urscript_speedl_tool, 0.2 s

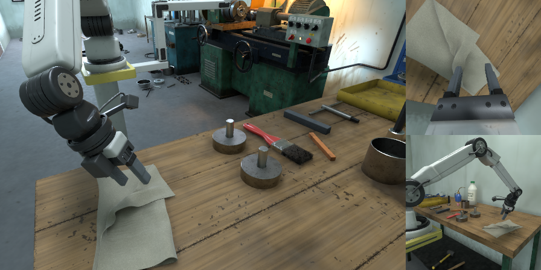R -128 296 345, 39 91 14, 89 -33 -30, 43. Camera 379, -1 52 86, 100 1 0

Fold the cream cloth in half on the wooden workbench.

speedl(in_tool([0.053, 0.027, 0.031, 0.30, -0.29, 0.77]), a=5)
rq_move(94)
